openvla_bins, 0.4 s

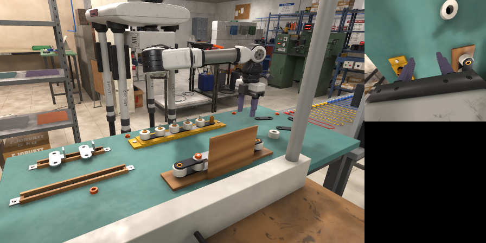R 258 -42 895, -3 92 38, 51 34 -79, 55. Base. Camera 399, 2 -92 -38

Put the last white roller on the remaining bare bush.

195 141 117 128 128 128 129 128 128 128
